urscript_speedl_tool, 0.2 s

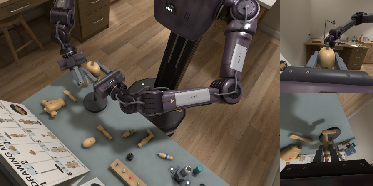R -161 748 561, 44 67 -60, 90 -31 30, 18. L -100 592 509, -73 0 68, 68 0 73, 46. Base. Camera 827, 11 81 57, 99 -13 0

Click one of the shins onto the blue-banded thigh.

speedl(in_tool([-0.031, 0.033, 0.023, -0.51, -0.68, -0.82]), a=5) # right
rq_move(254) # right
speedl(in_tool([0.000, 0.000, 0.000, 0.00, 0.00, 0.00]), a=5) # left
rq_move(170) # left
set_base([0.000, 0.000, 0.00])
